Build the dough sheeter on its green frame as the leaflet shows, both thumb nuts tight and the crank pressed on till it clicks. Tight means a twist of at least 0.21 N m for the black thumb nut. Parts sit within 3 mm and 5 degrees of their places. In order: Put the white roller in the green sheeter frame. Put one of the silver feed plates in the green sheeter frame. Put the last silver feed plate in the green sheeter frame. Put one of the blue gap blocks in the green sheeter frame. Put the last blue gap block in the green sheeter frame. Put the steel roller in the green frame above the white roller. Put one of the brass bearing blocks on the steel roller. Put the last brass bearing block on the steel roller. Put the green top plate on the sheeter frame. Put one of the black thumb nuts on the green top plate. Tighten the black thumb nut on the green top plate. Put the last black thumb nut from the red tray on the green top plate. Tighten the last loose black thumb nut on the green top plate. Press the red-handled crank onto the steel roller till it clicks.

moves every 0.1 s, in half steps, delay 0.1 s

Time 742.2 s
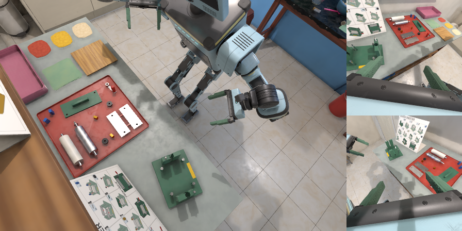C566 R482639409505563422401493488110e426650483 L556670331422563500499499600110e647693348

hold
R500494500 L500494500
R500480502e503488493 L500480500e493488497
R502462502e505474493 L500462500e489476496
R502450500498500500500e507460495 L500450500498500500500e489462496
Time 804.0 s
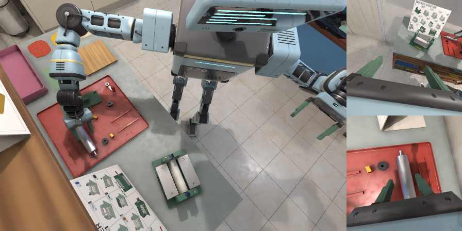C566 R412721313507588453426472438058e413638408 L642652309443562447431499573110e696678380

R491540493
R491538493
R491536495
R493530495
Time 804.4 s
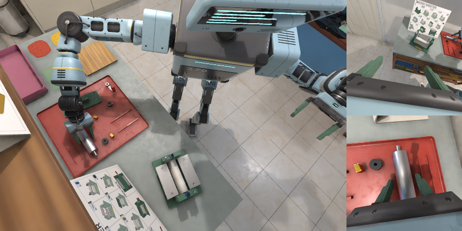C566 R410728312507588452426472438058e412642405 L642652309443562447431499573110e696678380

R497516496
hold
R500500500
hold
R500500500500502500460
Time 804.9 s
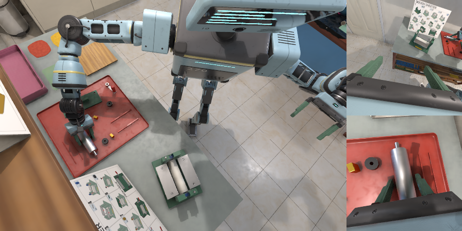C566 R409731311506588452426472438058e412645403 L642652309443562447431499573110e696678380

R500500500500502500460
R500500500500500500460
R500500500500500500490
R500500500500500500490
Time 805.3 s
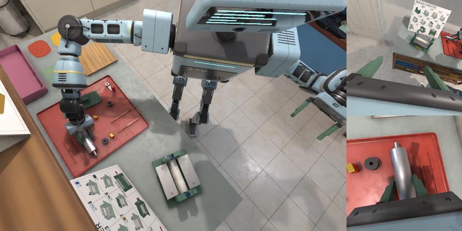C566 R409732311506588452426472439043e412645403 L642652309443562447431499573110e696678380

R500500500502500500490
hold
R500500502500500500500
hold
hold
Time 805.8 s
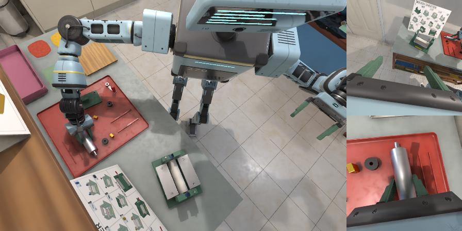C566 R409732311506588453426472439043e412645403 L642652309443562447431499573110e696678380

hold
R502476500
R506454497502500502500
R526438486504506510500
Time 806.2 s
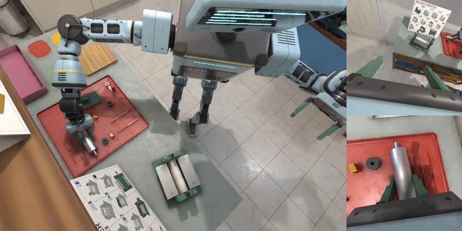C566 R410729312506588454426473439043e412644404 L641652309443563447431499573110e696678380

R551436480507514517500
R568436471506516523500
R574436466506518523500
R578440465505516517500
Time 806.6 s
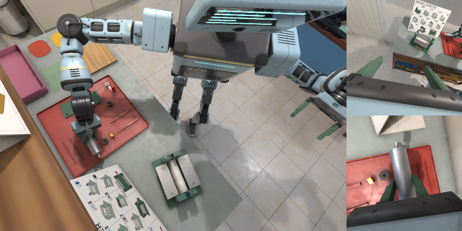C566 R421717308490591459424466444043e412643403 L642652309443562447431499573110e696678380

R584442465502514512500e506540436
R587448464499510504500e510536434
R593452461496506499500e512532433
R595458463495502493500
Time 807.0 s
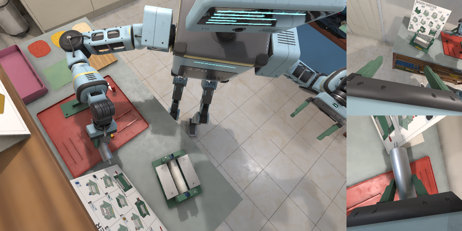C566 R439707300480590462421462451043e414652390 L642652309443562447431499573110e696678380

R597460462494500489500
R597462462494502487500
R598464464494502487500
R598466464496500488500
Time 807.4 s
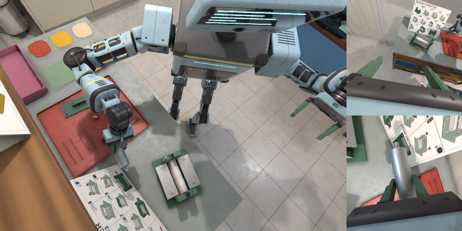C566 R463698291488590459417468454043e420660371 L642652309443563447431499573110e696678380

R599468462496500486500
R599470462496502486500e545516424
R598472464496502486500e551512425
R600476464496502488500e555512427
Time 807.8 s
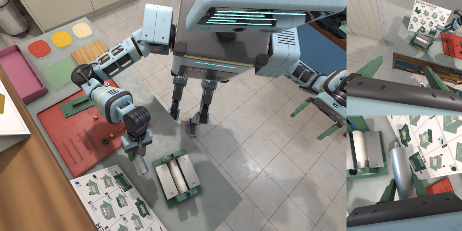C566 R482693284495590458414474455043e427664359 L642652309443563447431499573110e696678380

R600480464496502488500e562510430
R601484462498502488500e566508431
R599488462500504490500e573506434
R600496466503504491500e577506439
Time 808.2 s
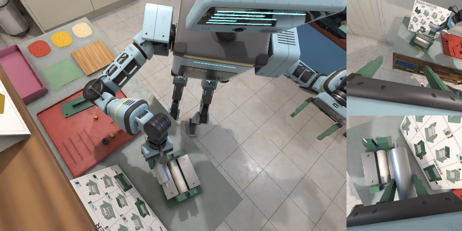C566 R506690275502590457411482458043e445667339 L642652309443563447431499573110e696678380

R598500466501504492500e577506447
R582516471501502494500e565510461
R562532480501502496500
R533540491
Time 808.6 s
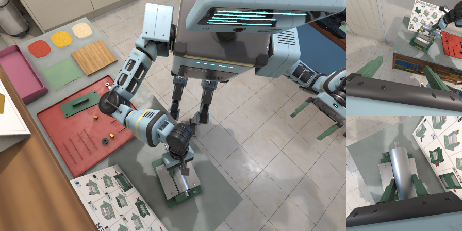C566 R523693269505591459410486459043e458668332 L642652309443563447431499573110e696678380

R510542498
R498526500
hold
R498494502
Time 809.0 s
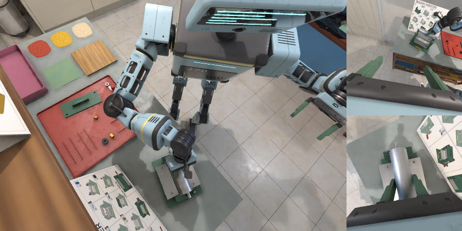C566 R526701268505591459409487460043e461672332 L642652309443562447431499573110e696678380

hold
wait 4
R498494502
hold
hold
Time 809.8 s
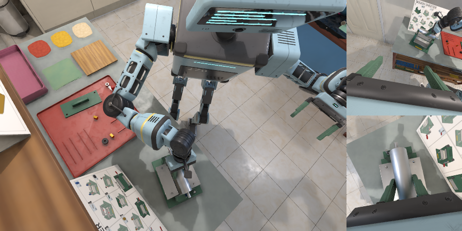C566 R525701268505591459409487460043e461672332 L642652309443562447431499573110e696678380

hold
R502506500
R502516500
R502520502
R500520502
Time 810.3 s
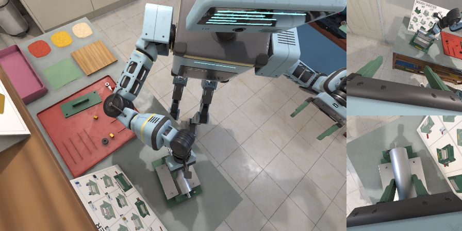C566 R525703268505591458409487460043e461673332 L642652309443562447431499573110e696678380

R500520502
R500520502
R500526502
R500532502
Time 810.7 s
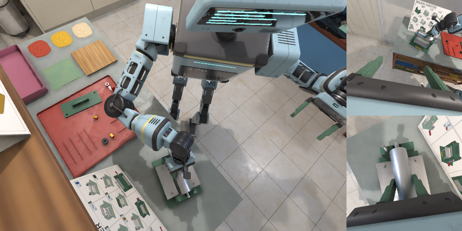C566 R526709268505591459409487460043e461676334 L642652309443562447431499573110e696678380

R500528502
R500520502
R500508502
hold
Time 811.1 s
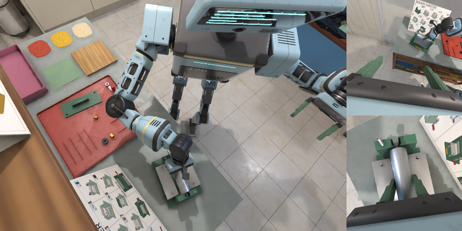C566 R526716268505591459409487460043e461679335 L642652309443562447431499573110e696678380

hold
hold
R500500500500500498514
R500500500500500498509
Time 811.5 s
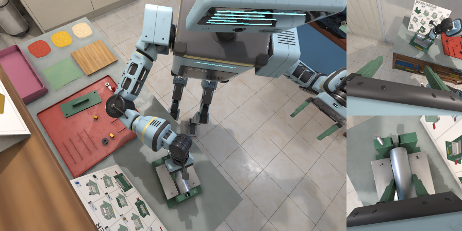C566 R526716268505591458409487460044e461679335 L642652309443562447431499573110e696678380

hold
hold
R500498502
R502476502
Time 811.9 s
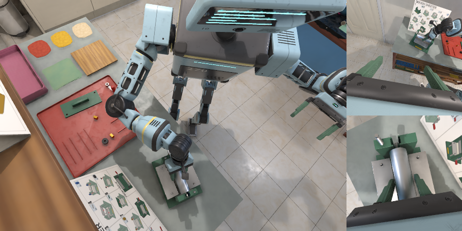C566 R525716268506591458409488460052e461679335 L642652309443562447431499573110e696678380

R501450504
R479438520500506500500
R449440536500510498500
R431444547499512496500
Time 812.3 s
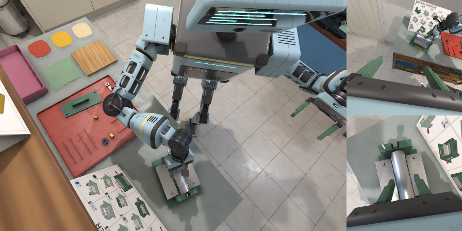C566 R521704272505590458408488463052e456675336 L642652309443562447431499573110e696678380

R421448553499514496500
R418456556500516498500
R414464558500518498500
R410474561502518500500
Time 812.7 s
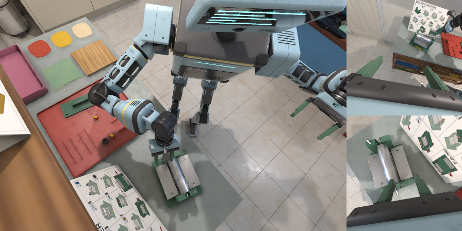C566 R503694284503590456404490474052e440671346 L642652309443562447432499573110e696678380

R409482563502518502486
R407490563503520504500
R407498563505520503500
R407502563505520503500e441462590
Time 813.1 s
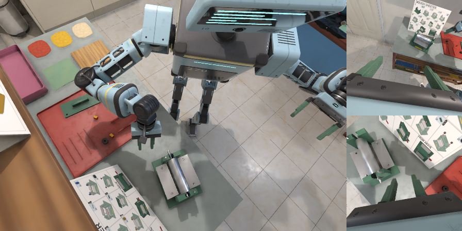C566 R486691296496590457402489486038e429668358 L642652309443562447432499573110e696678380

R407504563505522503500
R409510563505520503500
R409514563505520505500
R409516563503520506500
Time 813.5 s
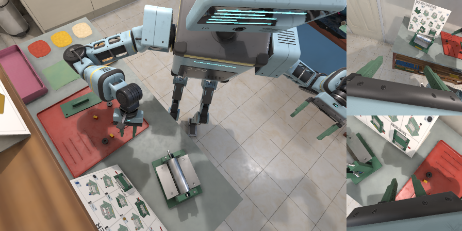C566 R463693311486591462401487503038e415656384 L642652309443562447432499573110e696678380

R411520563503520506500
R413526562505520503500
R415530562502520502500
R416538560500518500500e510414588
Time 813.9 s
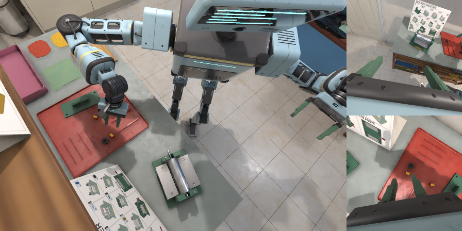C566 R446697323479591465403484516038e412643401 L642652309443562447431499573110e696678380

R420544557499514496500e518426574
R425552552496510490500
R429558552492508487500
R433560549490508485500
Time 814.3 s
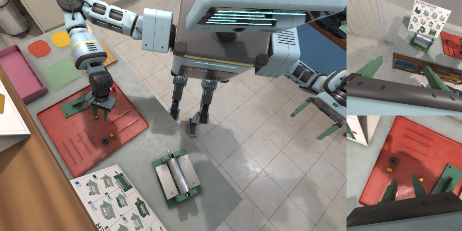C566 R429708335480592465404489526038e415626417 L642652309443562447431499573110e696678380

R438558544490506485500
R453550534492504489500
R469540523495504493500
R487522510
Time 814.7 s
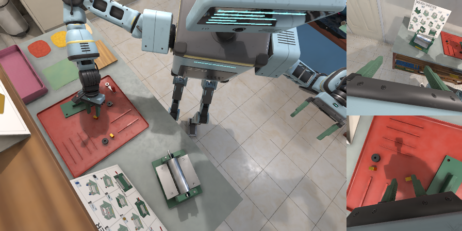C566 R416720344486591460405499531038e418620423 L642652309443562447431499573110e696678380

hold
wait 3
R500500498
R502500498
hold
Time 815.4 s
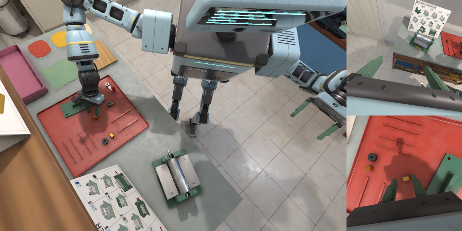C566 R415721344487590459405500531038e418620423 L642652309443562447431499573110e696678380

hold
hold
R496514501
R494530501
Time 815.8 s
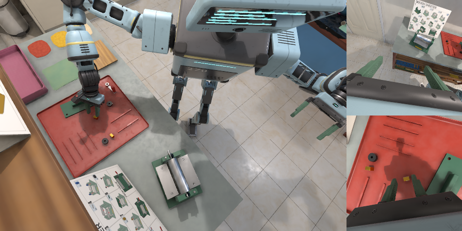C566 R415721344487590459405500531038e418620423 L642652309443562447431499573110e696678380

R496536503
R498534502
R500530500
R500526500
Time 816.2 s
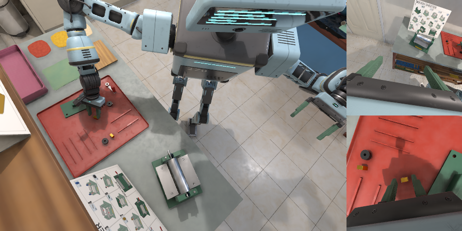C566 R415729344487591460405500531038e416625421 L642652309443562447431499573110e696678380

R500514500
hold
hold
R500500500500500500462
